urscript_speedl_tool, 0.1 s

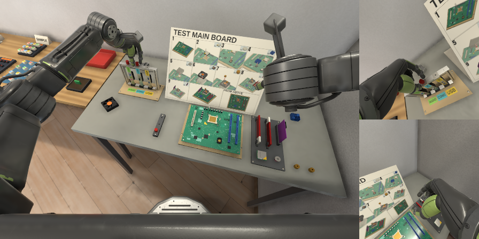R 245 314 325, -9 83 56, 97 -5 23, 19, tips 15 23 125, 15 70 125, 6 44 74, -10 40 66, -21 39 60. L -188 435 592, 0 100 1, -25 1 -97, 0, tips 3 -36 125, 27 -58 125, 7 -44 69, -10 -42 63, -22 -41 56. Base. Head 0 56. Camera 587, 0 83 56, 100 0 0

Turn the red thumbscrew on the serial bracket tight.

speedl(in_tool([0.000, 0.000, 0.000, 0.00, 0.00, 0.00]), a=5) # right
rq_move(205) # right
set_thumb([0.000, 0.000, 0.000]) # right
set_index([0.000, 0.000, 0.000]) # right
set_middle([0.000, 0.000, 0.000]) # right
set_ring([0.000, 0.000, 0.000]) # right
set_little([0.000, 0.000, 0.000]) # right
speedl(in_tool([0.000, 0.000, 0.000, 0.00, 0.00, 0.00]), a=5) # left
rq_move(233) # left
set_thumb([0.045, 0.010, 0.001]) # left
set_index([-0.046, -0.012, 0.000]) # left
set_middle([0.000, 0.000, 0.000]) # left
set_ring([0.000, 0.000, 0.000]) # left
set_little([0.000, 0.000, 0.000]) # left
set_base([0.000, 0.000, 0.00])
set_head([0.00, 0.00])
